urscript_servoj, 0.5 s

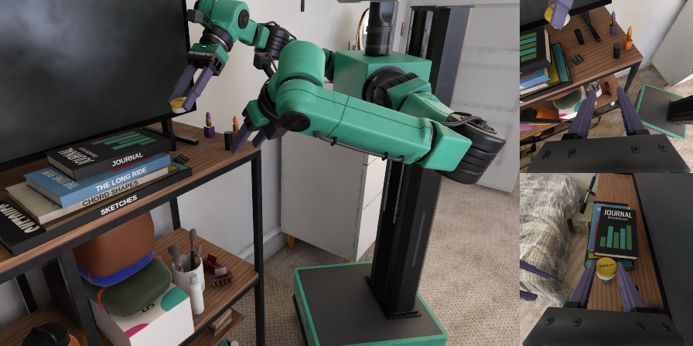R joints 110 0 -83 54 -88 63 15, 548 192 1040, 52 50 -70, 69 -72 0, 37. L joints -20 83 38 96 -56 85 -56, 419 280 972, 32 -64 -70, -89 -45 0, 39. Torso joints 607. Camera 459 937 1219, -9 -90 -43, -99 11 -2
servoj([1.9262, -0.0061, -1.4429, 0.9362, -1.5416, 1.0934, 0.2578]) # right
rq_move(136) # right
servoj([-0.3446, 1.4485, 0.6716, 1.6779, -0.9771, 1.4783, -0.9846]) # left
rq_move(131) # left
set_torso([0.607])

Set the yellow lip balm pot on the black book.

servoj([1.7941, -0.2963, -1.3945, 0.4380, -1.5376, 0.8080, -0.0476]) # right
rq_move(161) # right
servoj([-0.3438, 1.4467, 0.6729, 1.6806, -0.9776, 1.4790, -0.9825]) # left
